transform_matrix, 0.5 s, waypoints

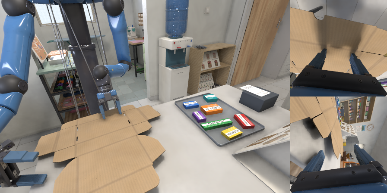R 617 -216 849, 30 94 -14, 0 15 99, 94. L 380 57 796, 42 1 -91, -2 100 0, 75. Base. Camera 990 6 1234, -80 32 -51, 40 91 -5
right matrix: -0.953 -0.002 0.301 0.617 0.298 0.148 0.943 -0.216 -0.047 0.989 -0.140 0.849; gripper: 0.094
left matrix: -0.905 -0.015 0.424 0.380 -0.013 1.000 0.008 0.057 -0.424 0.001 -0.905 0.796; gripper: 0.075
base: 0.000 0.000 0.000

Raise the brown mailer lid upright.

right matrix: -0.956 -0.002 0.294 0.649 0.290 0.148 0.946 -0.123 -0.046 0.989 -0.140 0.848
left matrix: -0.908 -0.011 0.420 0.380 -0.010 1.000 0.006 0.057 -0.420 0.001 -0.908 0.793
